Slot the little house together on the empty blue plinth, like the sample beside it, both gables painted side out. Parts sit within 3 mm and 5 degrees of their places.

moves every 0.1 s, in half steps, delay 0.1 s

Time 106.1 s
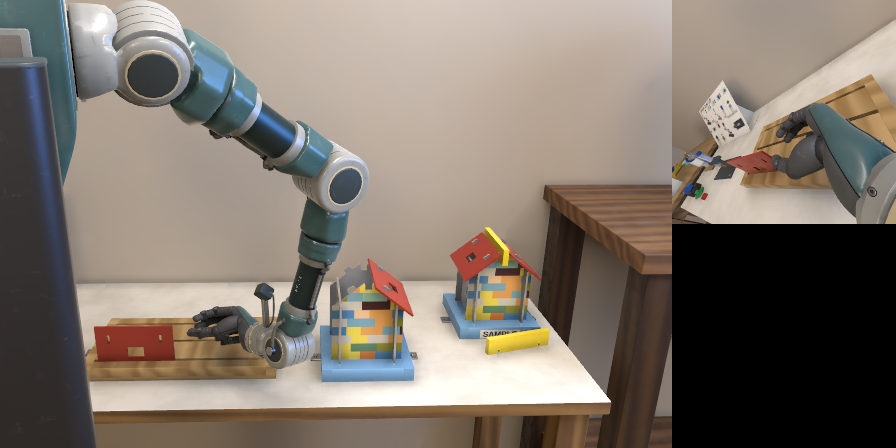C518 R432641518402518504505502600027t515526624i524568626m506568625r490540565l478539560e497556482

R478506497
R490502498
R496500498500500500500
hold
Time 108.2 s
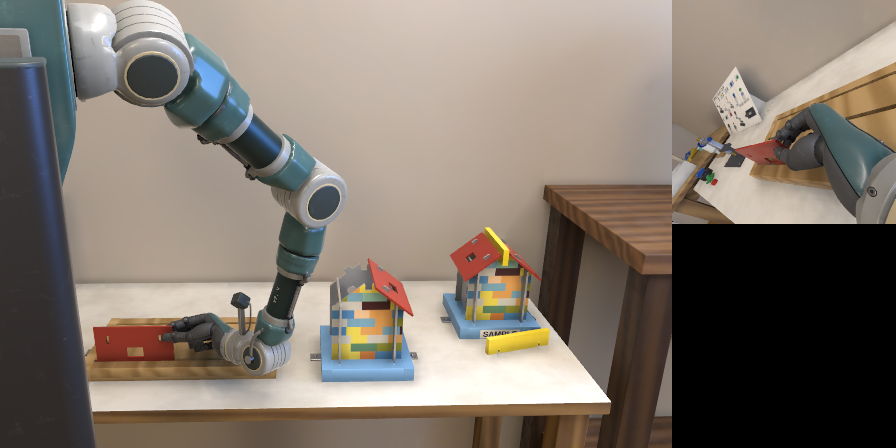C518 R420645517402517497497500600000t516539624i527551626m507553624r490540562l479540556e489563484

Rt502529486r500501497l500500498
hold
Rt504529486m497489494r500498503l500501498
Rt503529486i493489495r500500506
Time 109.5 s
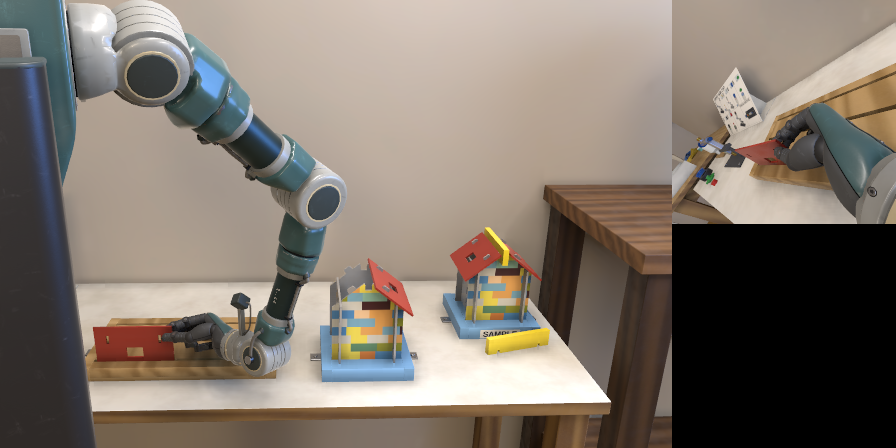C518 R420645517401517497497499600000t515539624i525552626m508552625r490540575l478541552e488563484

Rr501499503
Rr500499503
Rr500499504
hold
Rr500499504
Rt503528487r500499504
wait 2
Rt504528487r500500504
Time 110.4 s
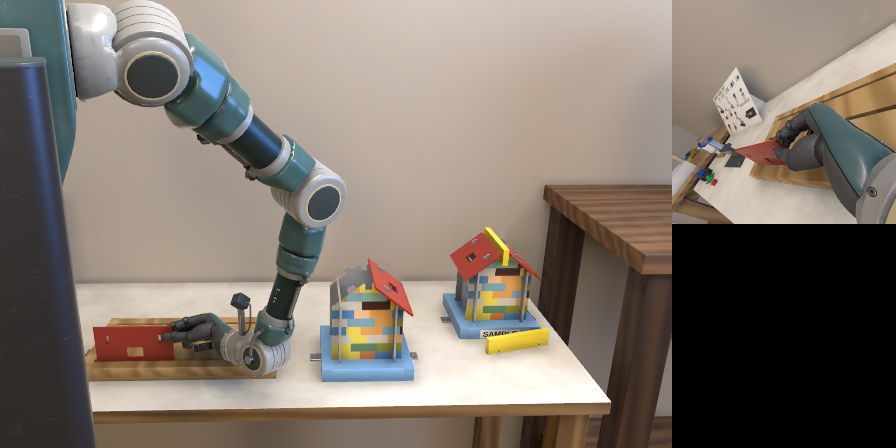C518 R420645517401517497497499600000t515539624i525552626m508552625r490537584l478541552e488563484

hold
Rr500500504
Rr500500503
Rr500500503
Rr500500503
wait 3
Rt505528487r500500503
hold
Rt504528487r500500503
Rr500500503
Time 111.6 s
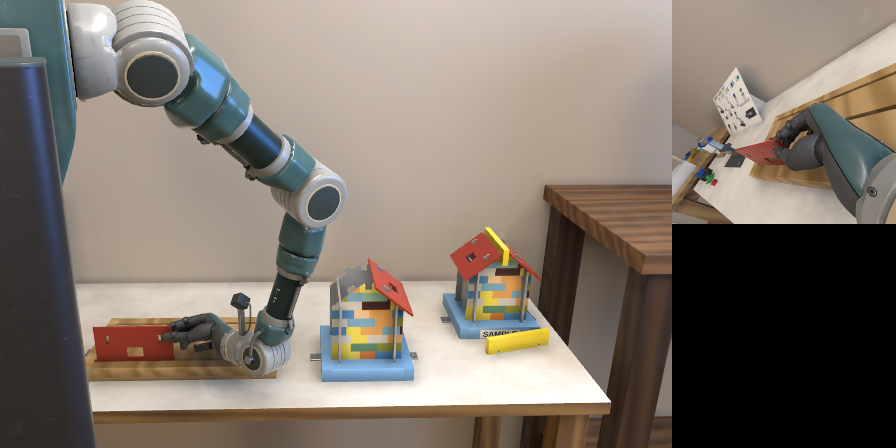C518 R420645517401517497497499600000t516539624i525552626m508552625r490537596l478541552e488563484

Rr500500504
Rt503528487r500501504
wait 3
Rt504528487r500501503
hold
Rr500501503
Rr500501503
Rr500501503
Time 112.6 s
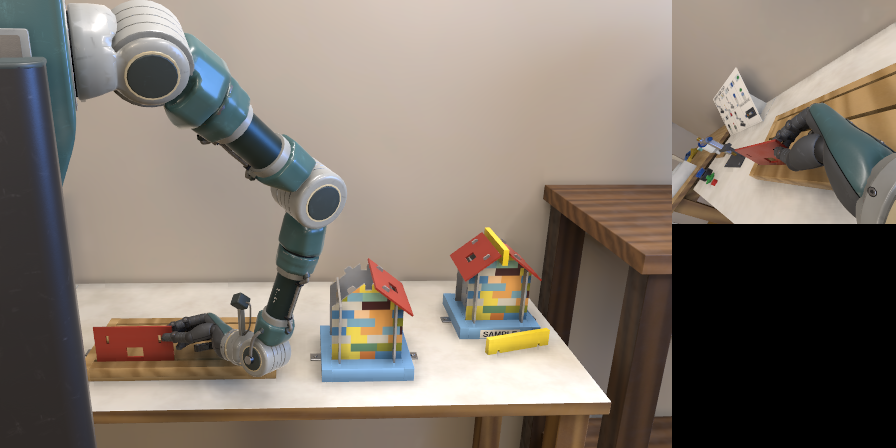C518 R420645517401517497497499600000t516539624i525552626m508552625r490539603l478541552e488563484

Rr499501503
hold
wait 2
R498492498
R498484498
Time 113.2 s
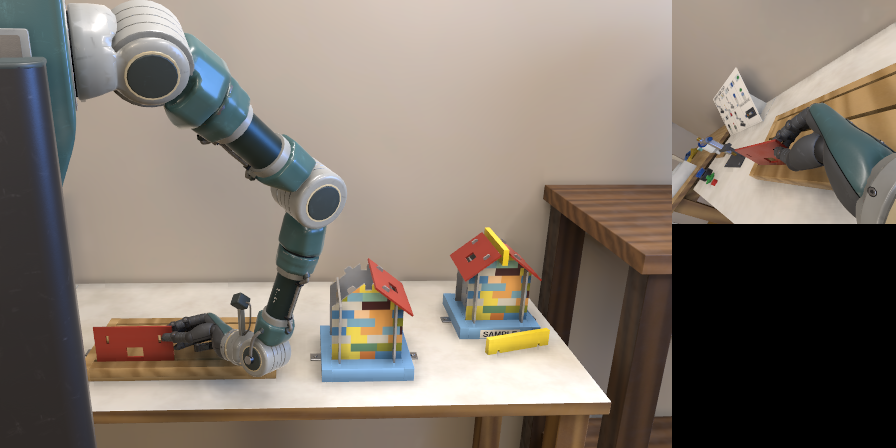C518 R420645517401517497497499600000t516539624i525552626m508552625r489540607l478541552e488563484

R500472498
R500462498
R500456498
R500458498
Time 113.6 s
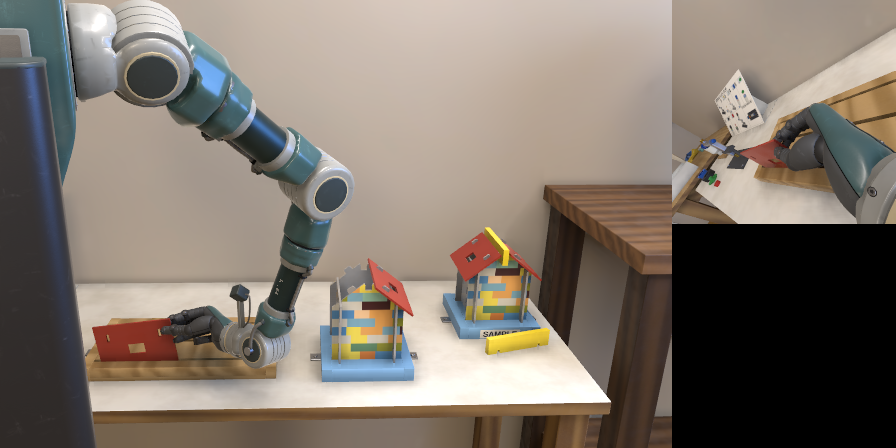C518 R420640517402517497497499600000t516539624i525552626m507552624r489540607l478541552e492559485

R500468498
R498478498
R498488498
hold
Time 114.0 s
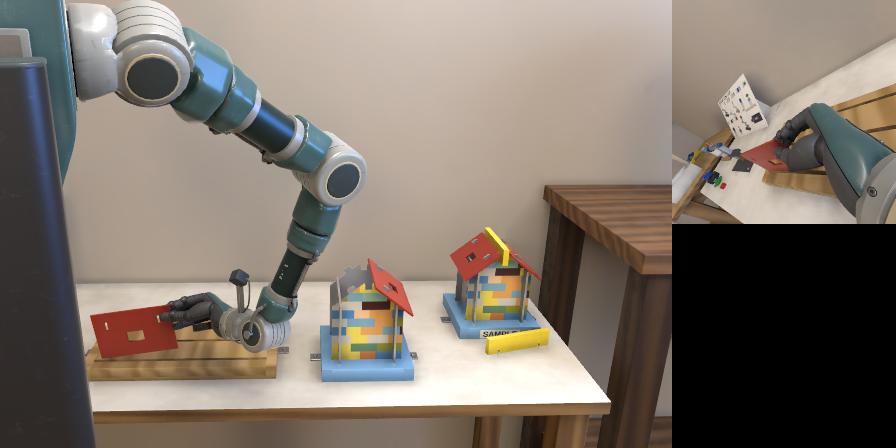C518 R420633517402517497497499600000t516539624i525552626m507552624r489540607l478541552e496553485

hold
R504494496498502502500
R510488496496506502500
R524482495492512502500
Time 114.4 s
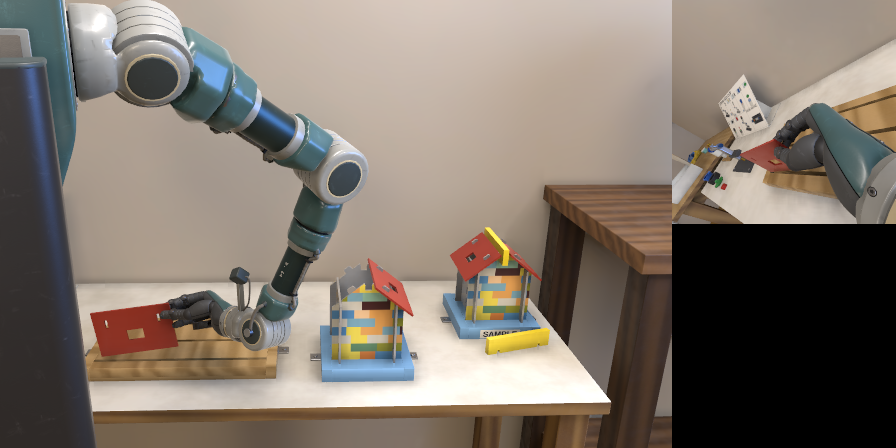C518 R420632517401517498497500600000t516539624i525552626m507552624r489540607l478541552e497553485

R540478494488520504500e524474491
R560474492484530507500
R572470491480538511500
R582470489475542513500
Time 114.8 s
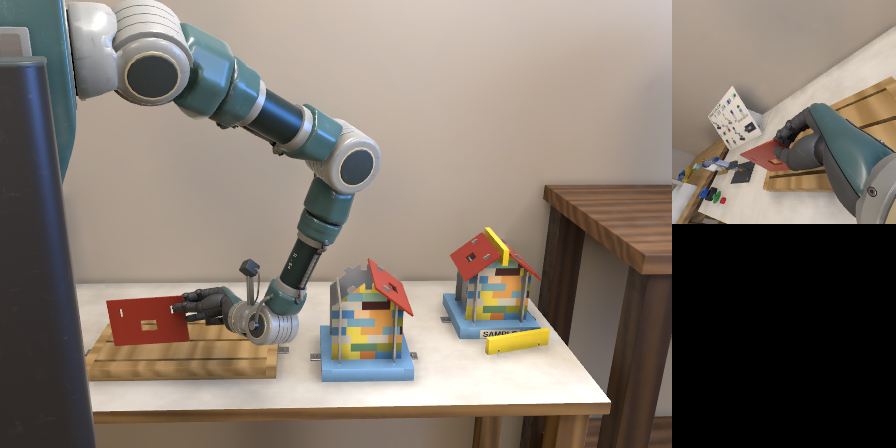C518 R428628517402515510512508599000t516539624i525552626m507552624r489540607l478541552e502547483

R589472487475544515500
R588474489477546517500
R586474489477548519500
R586474489479546521500
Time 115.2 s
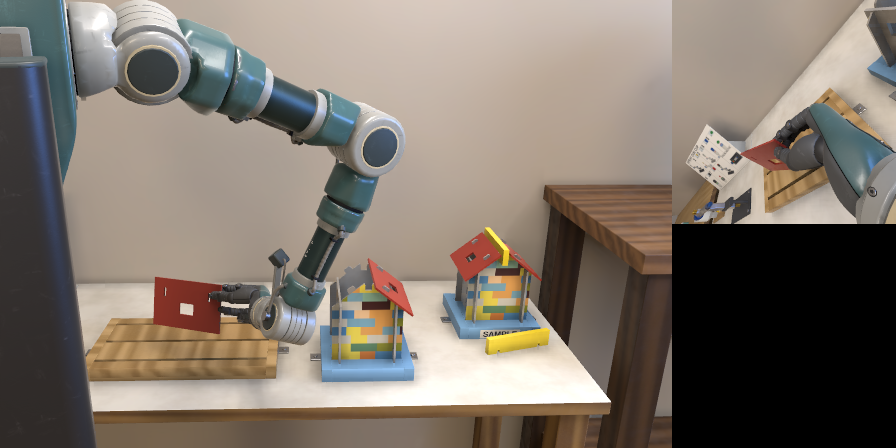C518 R448622516408509539540528587000t516539624i525552626m507552624r489540607l478541552e510540477

R588474489481546523500
R586474491483546525500
R586474491485548525500
R584474491489548528500
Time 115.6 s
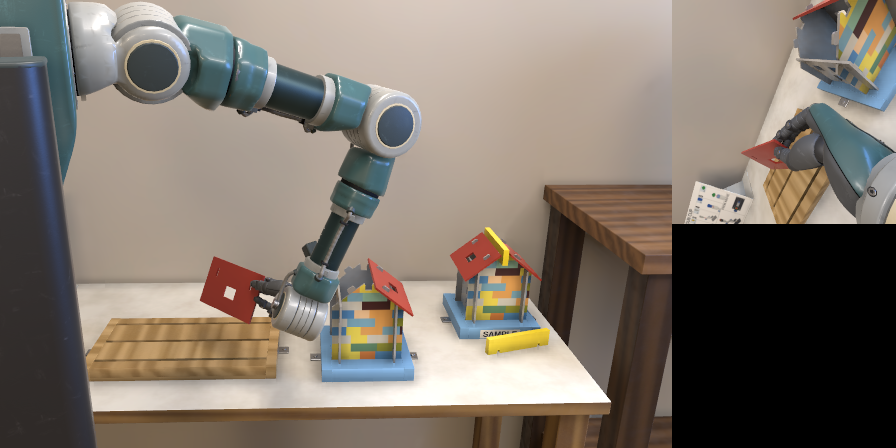C518 R467617515426503567560548564000t516539624i525552626m507552624r489540607l478541552e515532474

R584474491491546528500
R584474493493546528500
R582476493495546528500
R574488495497542528500
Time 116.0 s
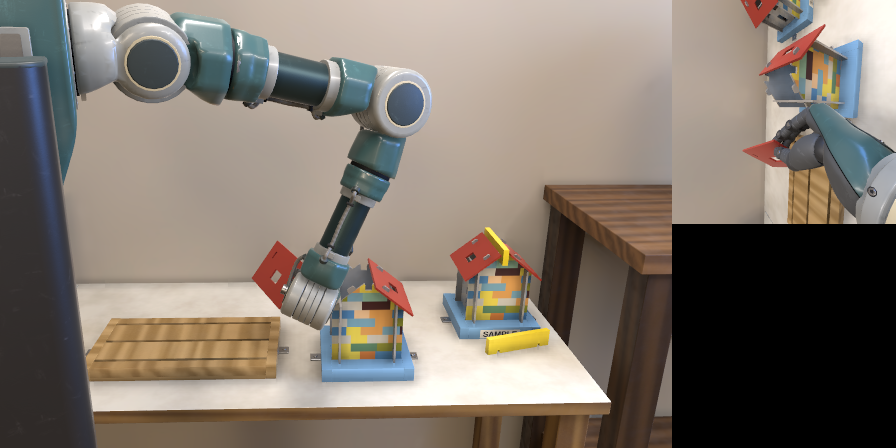C518 R487611514453497588566565538000t516539624i525552626m507552624r489540607l478541552e518524472

R564500496499534524500
R552512496501526518500
R540520498502520512500
R524526499500512506500
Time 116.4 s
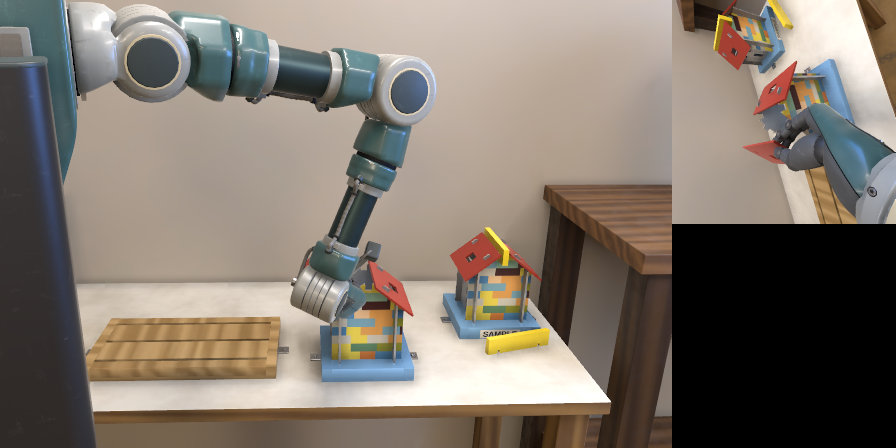C518 R503611514478492597561577520000t516539624i525552626m507552624r489540607l478541552e519521471

R514526499500506502500
R506518498
R504508498
hold
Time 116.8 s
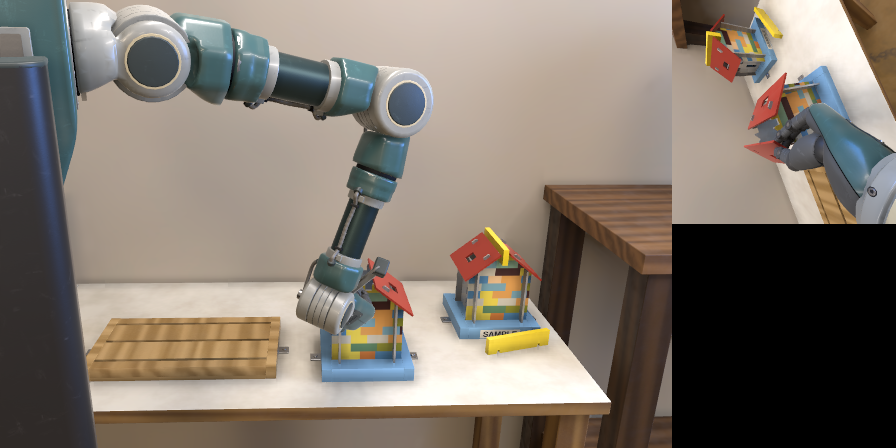C518 R507616514484491598559579517000t516539624i525552626m507552624r489540607l478541552e518525472

hold
hold
hold
R498498500
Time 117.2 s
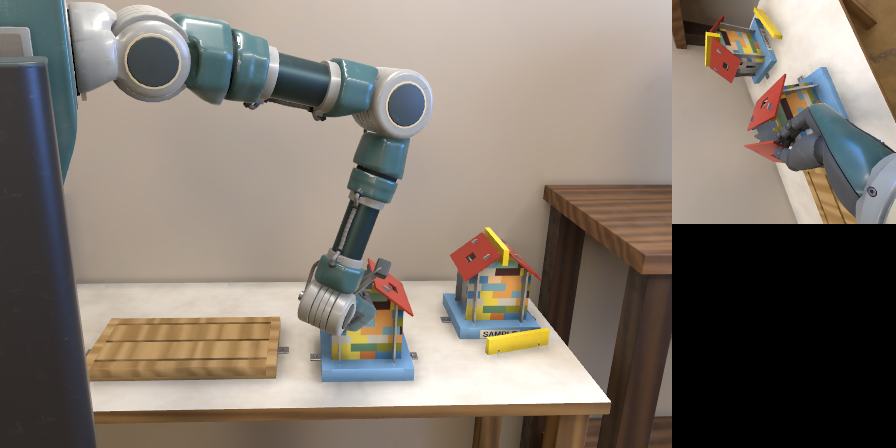C518 R508616513484491598560579517000t516539624i525552626m507552624r489540607l478541552e518526471

R498498502
hold
hold
hold
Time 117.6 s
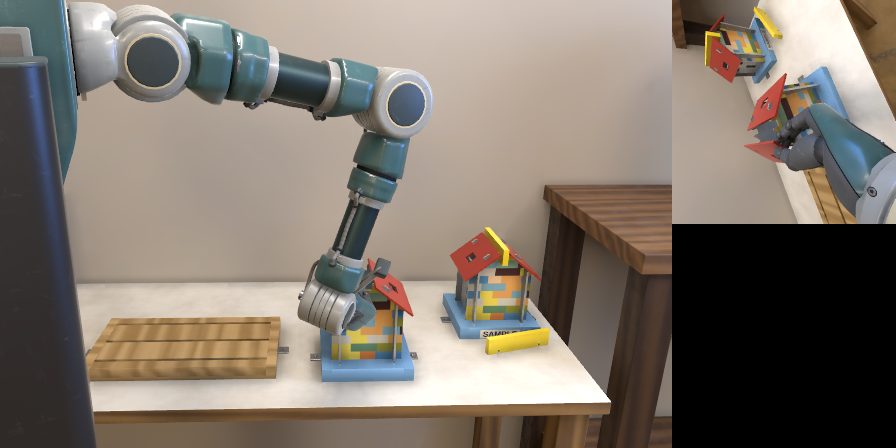C518 R507616514484491598560579517000t516539624i525552626m507552624r489540607l478541552e518526472

R498500498
R500502498500498502500
R502504498
R502506498500498504500
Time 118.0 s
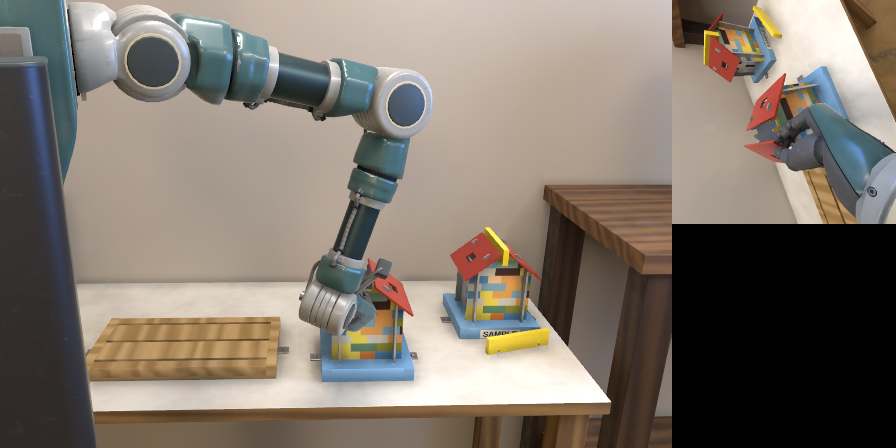C518 R508617514483492598559579517000t516539624i525552626m507552624r489540607l478541552e518526472

R502506498
R502502498500500502500
R500500498
hold
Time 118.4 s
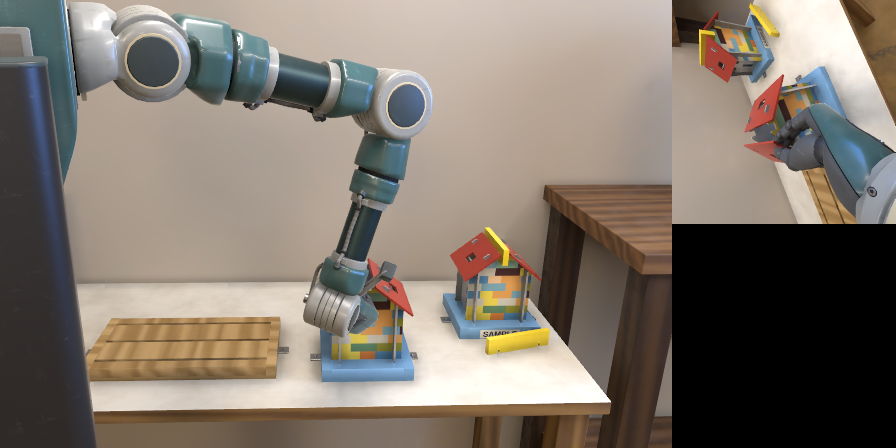C518 R509618514483492598557580517000t516539624i525552626m507552624r489540607l478541552e518526471

hold
R498500498
R500502498
R502504498
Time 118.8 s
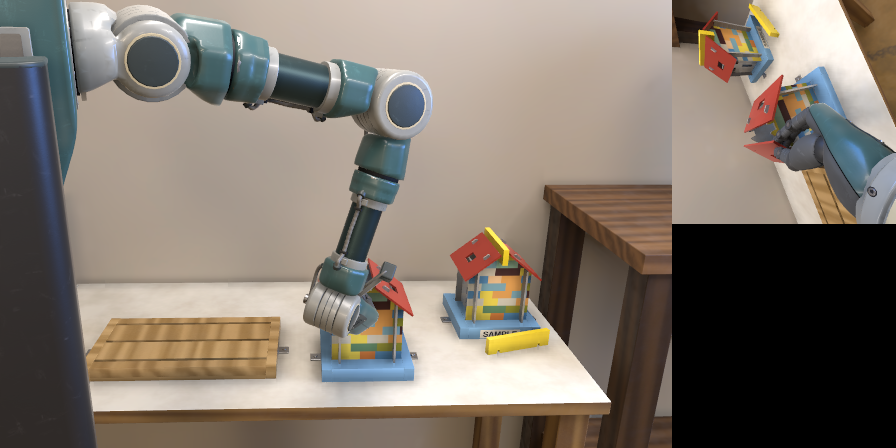C518 R509618514483492598557580517000t516539624i525552626m507552624r489540607l478541552e518526471

R504506498500500502500
R504506498
R504506500500500500500
R504506500
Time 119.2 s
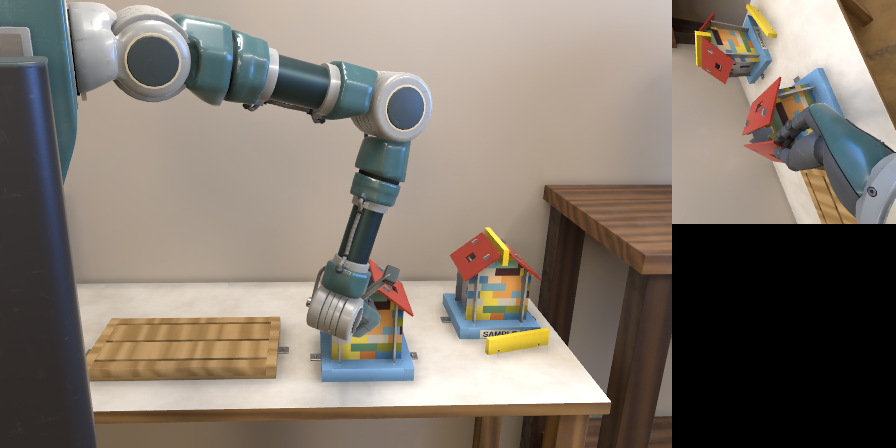C518 R510620514483492598557581516000t516539624i525552626m507552624r489540607l478541552e518527471

R504504498498504500500
R502500498490508498500
R498498500484512497500
R496496500484512497500
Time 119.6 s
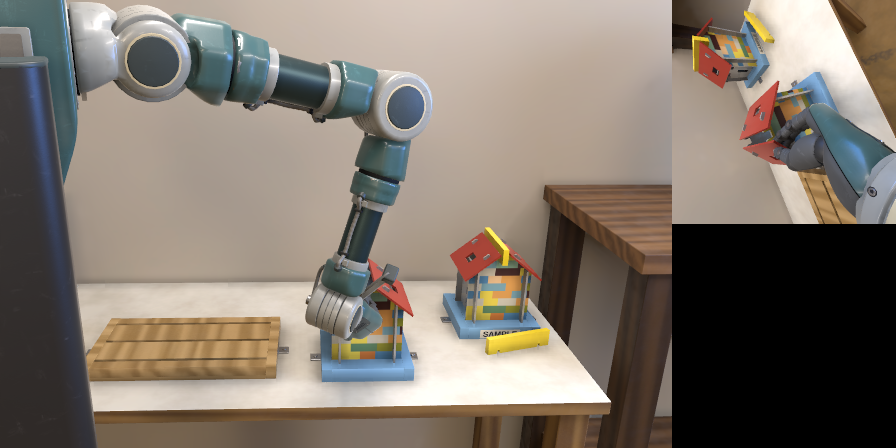C518 R511621514487497599558581510000t515539624i525552626m507552624r489540607l478541552e518527471

R496496498486510499500
R498498498492506500500
hold
hold
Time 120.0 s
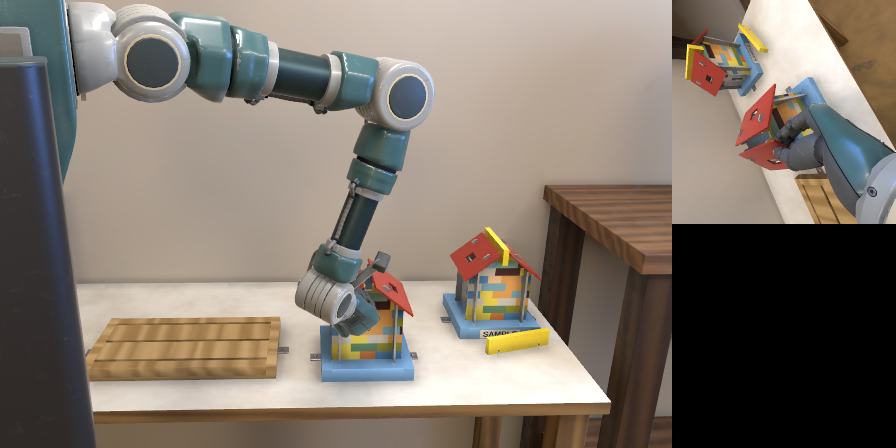C518 R511621514493506600559581500000t515539624i525552626m508553625r489540607l478541552e519523472

hold
Rt502515495i498494498m499494497r500501502
Rt500501500i500501500m500499500r500499500
R498498496t500499500m500501500r500500499
R498498496t500499500i500502500m500502500
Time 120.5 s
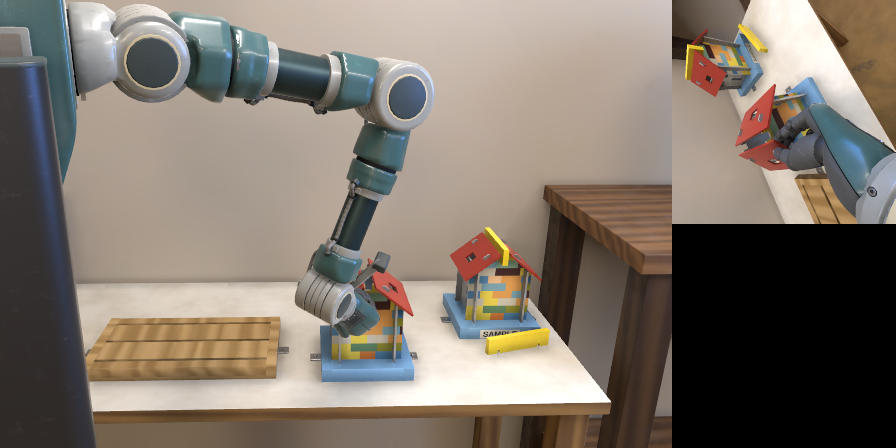C518 R511621514493505600559581500001t515537625i525553626m508553625r490540608l478541552e519523472

R498498496t500499499m500502499
R498498494t500498500i500503500m500503500
R500498488t500492499i500511500m500508500r503494479l500499503
R501498480t500488500i500514500m499513501r502495470l500499505
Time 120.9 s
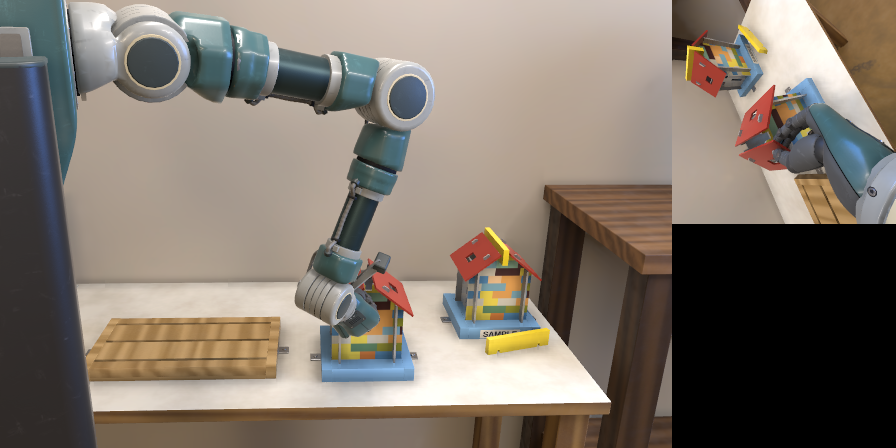C518 R511621513493505600559581500006t515535624i525556626m508557625r490540606l479541552e519523472

R501488470t500491500i499511499r501500470l500499505
R499474462r499502485l500499504
R497450470498502500500i499502500r499503491
R488432488496506500500r499501496
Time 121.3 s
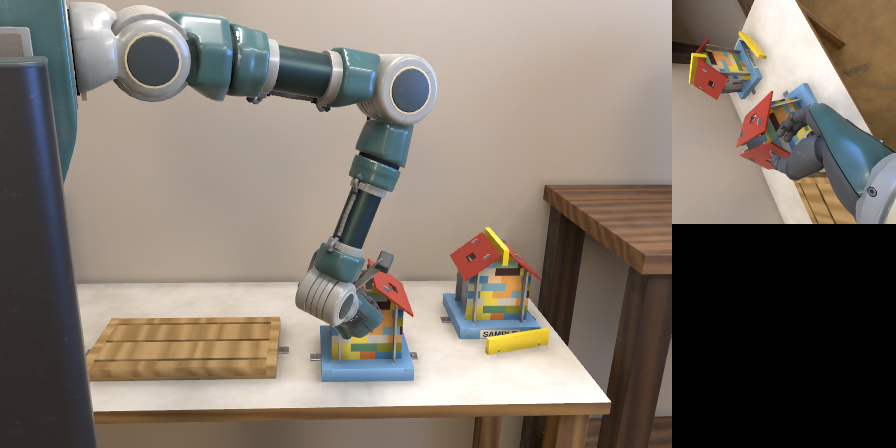C518 R511617506493506600559581499028t515525624i524569625m507569625r491537572l479539558e519521471

R469430513490518504500r499502497
R447440532484530505500r499502498
R426458549478540509500r500501499
R414474557473546515500r500501499
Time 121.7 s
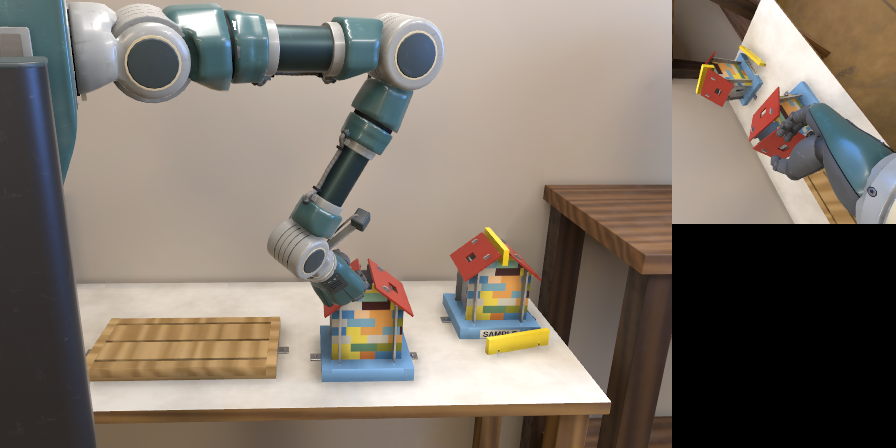C518 R504604510509515598555582482029t515525624i524569626m507569626r490540567l478539559e521508470

R408484560471550519500
R408488558471552521500
R410488559475552523500
R412488561477552525500e462562557
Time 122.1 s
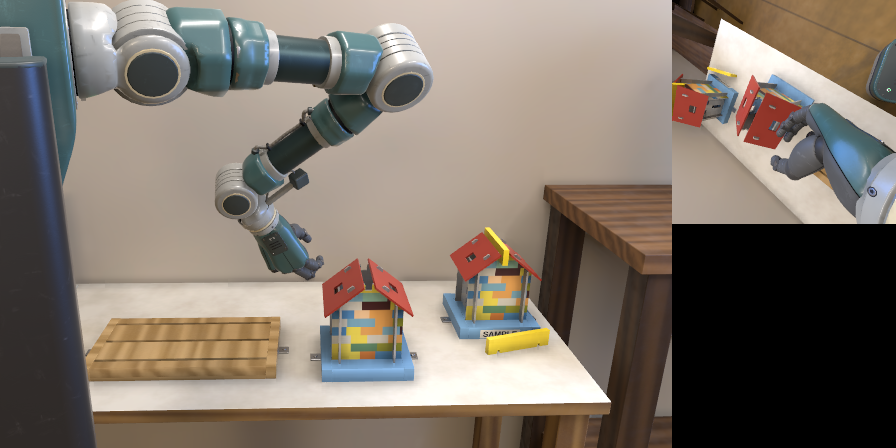C518 R486601522538538584530581450029t515525624i524569626m507569626r490540567l478539559e519514474

R412488561479552527500e451556564
R412486561481552529500
R412488559485552531500
R414486559489552532500
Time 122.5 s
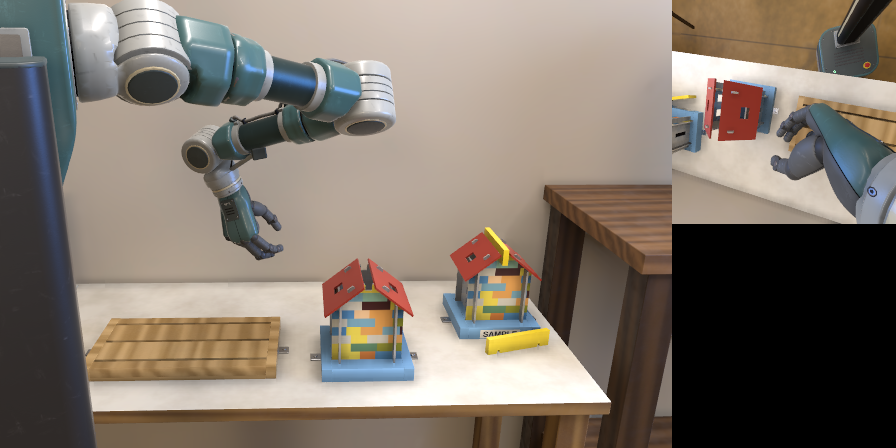C518 R468599535555559558491574434029t515525624i524569626m507569626r490540567l478539559e509527487

R416486559493550532500
R418486559495550534500
R418488559499552534500
R420488559501550534500
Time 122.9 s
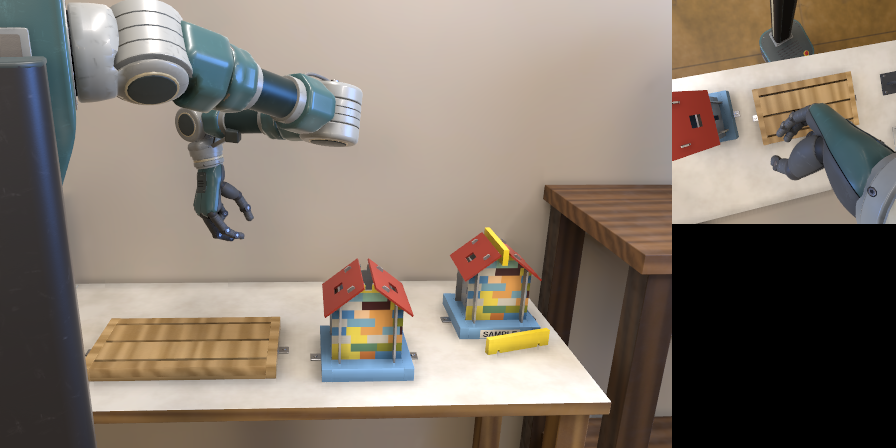C518 R450597547556576533449563441029t515525624i524569626m507569626r490540567l478539559e497534497

R424488555505548532500
R430490549507544528500
R449492536507532520500
R465494523505520514500
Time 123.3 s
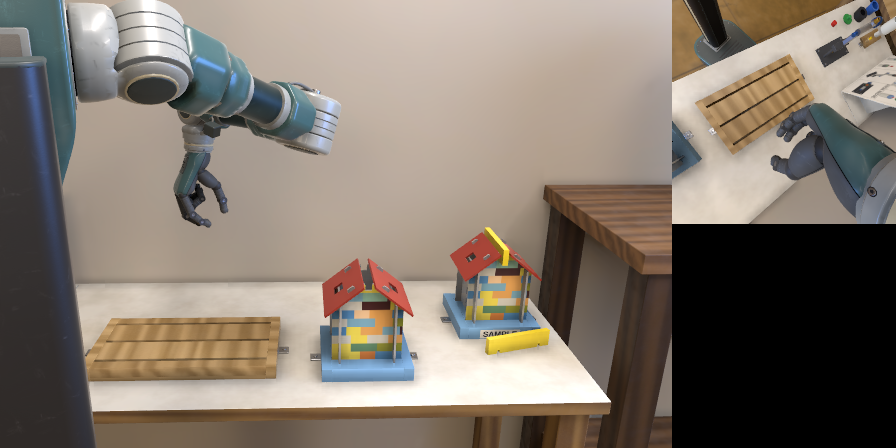C518 R434595558546587517420549465029t515525624i524569626m507569626r490540567l478539559e488539503

R484496509504510508500
hold
hold
hold
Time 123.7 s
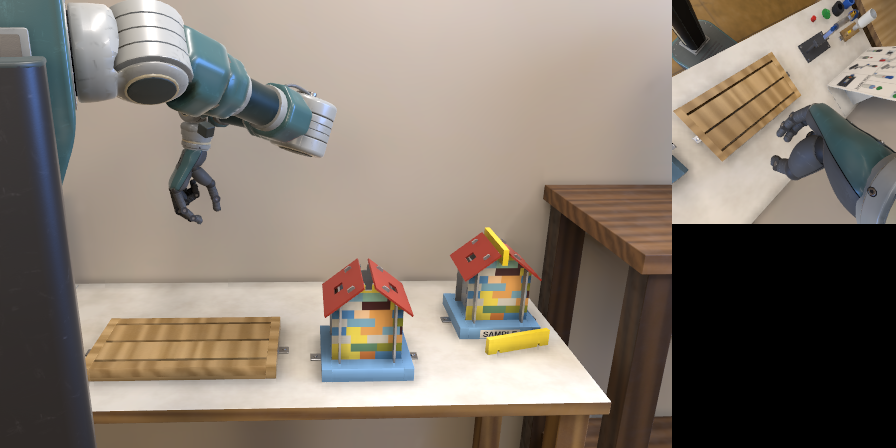C518 R431595560543589515416545471029t515525624i524569626m507569626r490540567l478539559e486540504

hold
hold
hold
R500498494
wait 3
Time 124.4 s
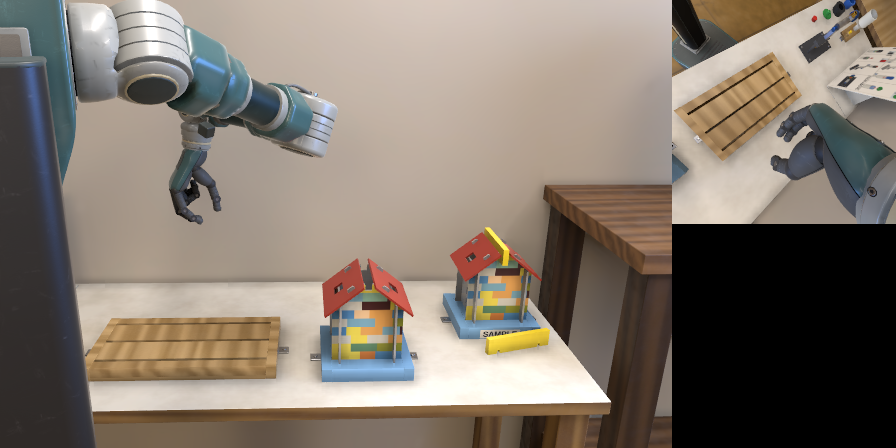C518 R432595560543589516416546471029t515525624i524569626m507569626r490540567l478539559e486540504

R498500498 B500499498
B501494493
B502488485
B504481476
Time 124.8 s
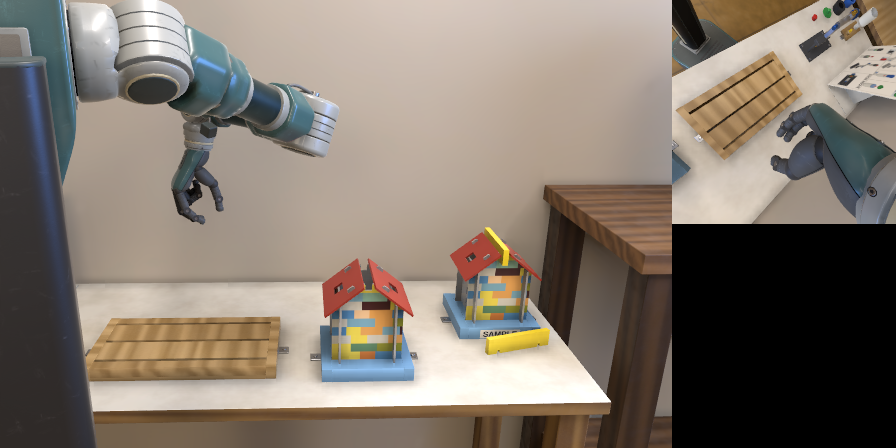C518 R434595560543589515416546472029t515525624i524569626m507569626r490540567l478539559e487540504

B504475468
B505469462
B505464456
B506460451
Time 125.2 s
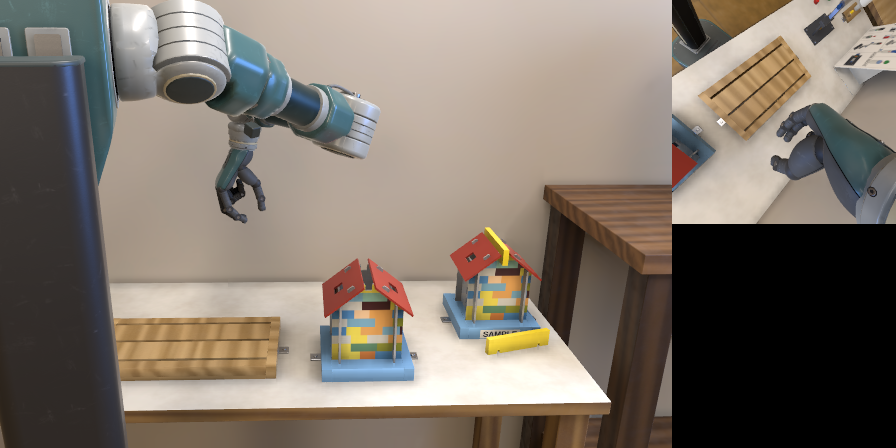C518 R459595563544589511413546480029t515525624i524569626m507569626r490540567l478539559e504540502

B507457446
B507454442
B507452439
B506450438
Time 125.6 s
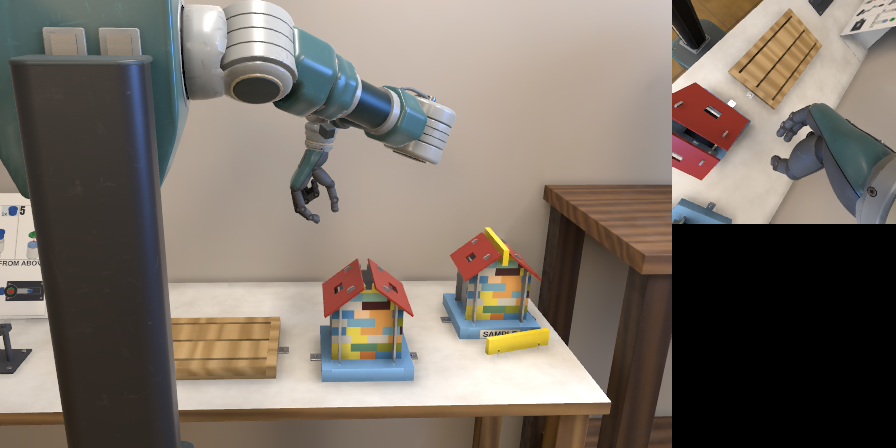C518 R500595562546589503411546495029t515525624i524569626m507569626r490540567l478539559e533540495

B506450438
B506451439
B507453441
B507455444
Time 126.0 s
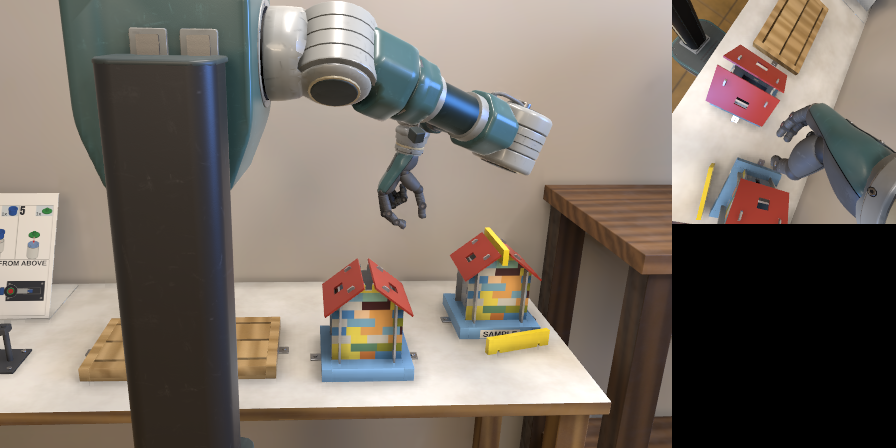C518 R546595553545589495412545511029t515525624i524569626m507569626r490540567l478539559e566540480

B506458448
B505462453
B505467458
B505472464
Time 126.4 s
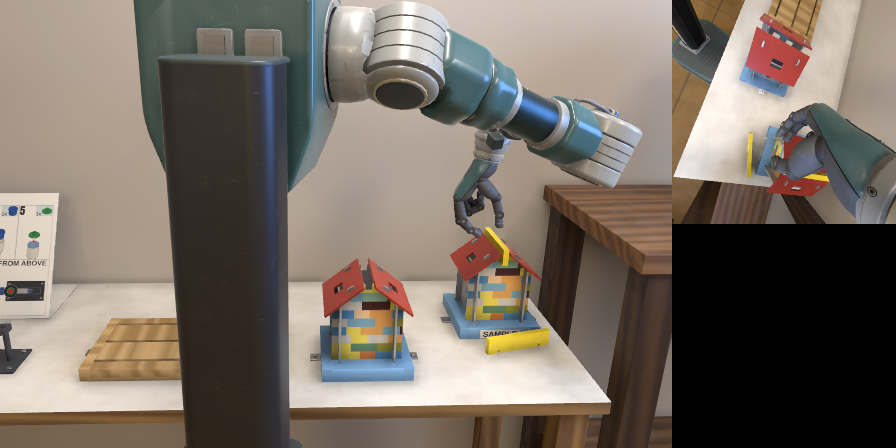C518 R581595539544589488414545524029t515525624i524569626m507569626r490540567l478539559e591540464

B504478472
B503484480
B502490488
hold
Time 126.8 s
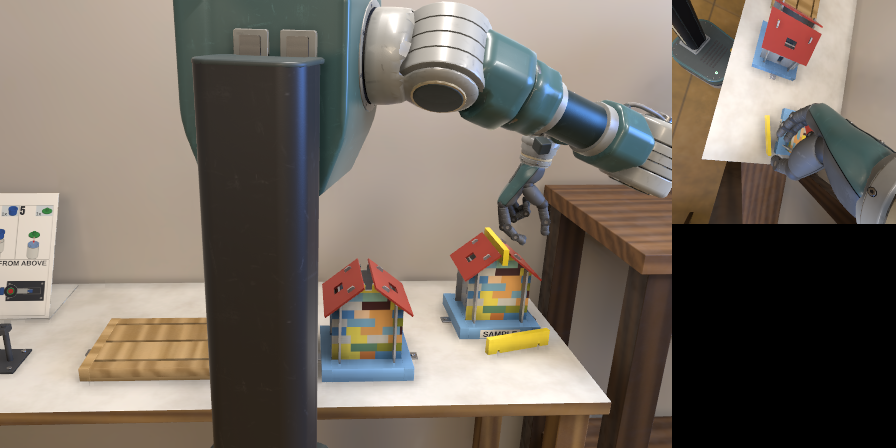C518 R598595530543589485416545531029t515525624i524569626m507569626r490540567l478539559e604540453

hold
hold
hold
hold
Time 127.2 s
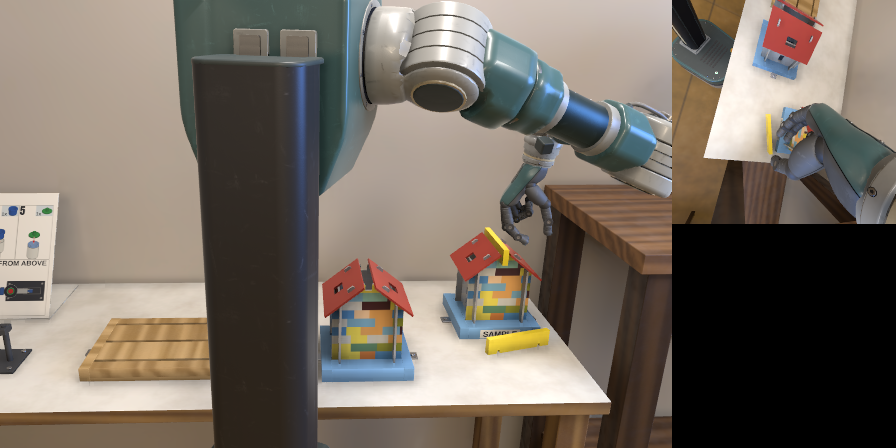C518 R598595530543589485417546531029t515525624i524569626m507569626r490540567l478539559e605540452

R500500498
R498500502502506504500
R498502506506516510500
R502506510509528518500
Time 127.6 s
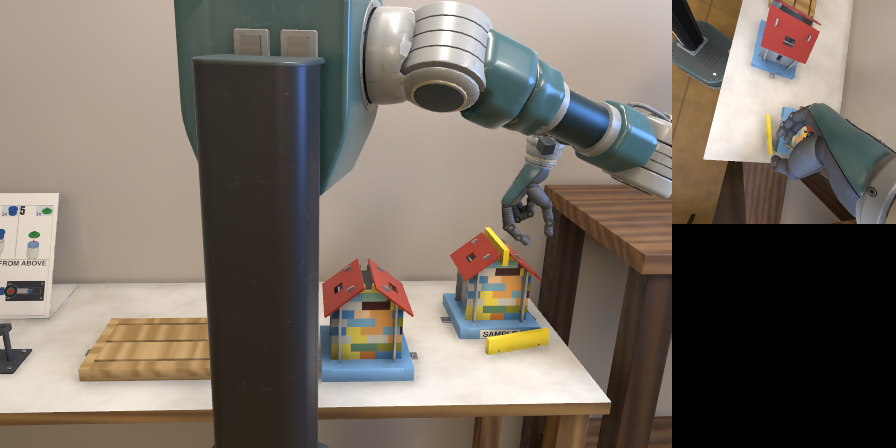C518 R599595530541590484417543534029t515525624i524569626m507569626r490540567l478539559e605540452

R506512512515538525500
R507514516519546529500
R507514516523550531500
R505514516527550529500
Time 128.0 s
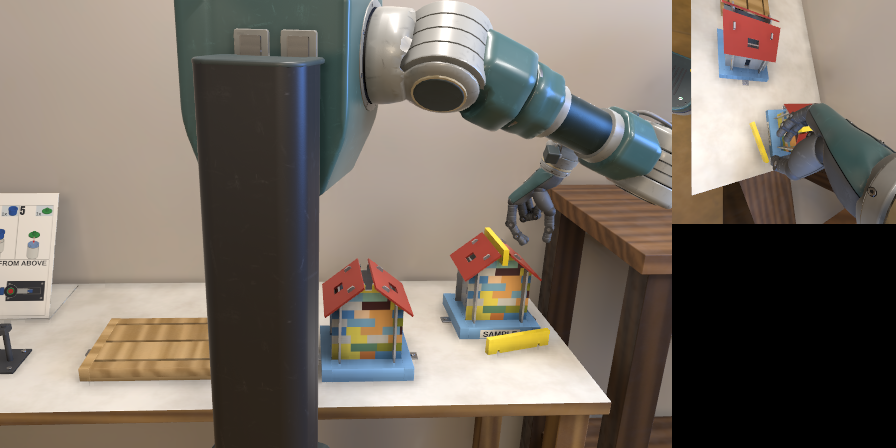C518 R599598534518597486424523561029t515525624i524569626m507569626r490540567l478539559e605542448

R505516514529550525500
R503516514531550521500
R501518514531550519500
R500530512529544515500
